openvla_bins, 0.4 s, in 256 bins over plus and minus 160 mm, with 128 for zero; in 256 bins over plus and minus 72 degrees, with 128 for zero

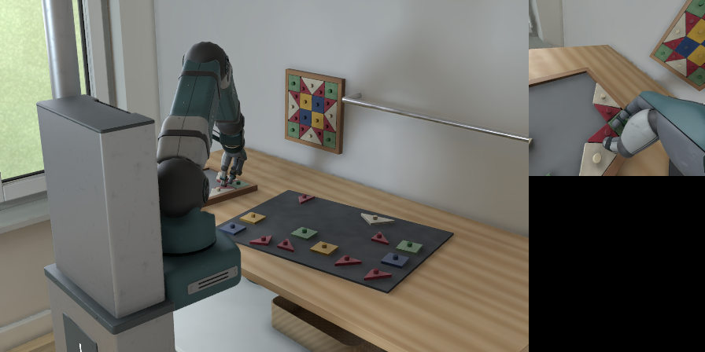R -110 14 1937, -29 90 33, 49 -15 86, 11, tips 15 28 124, 15 66 125, 6 43 72. Base. Camera 710, 0 -94 -34

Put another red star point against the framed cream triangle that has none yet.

129 120 123 128 128 128 32 128 128 128 128 128 128 128 128 130 128 128 128
